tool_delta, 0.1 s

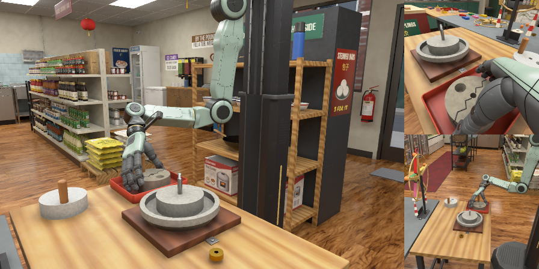R -160 335 898, 51 85 -16, -31 1 -95, 115, tips 20 -10 148, 30 148 137, 5 151 142, -19 150 136. Camera 371, 0 21 98, 100 0 0

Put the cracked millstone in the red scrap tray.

R499500504500500500500t500501500i498496502m500493503r502491505
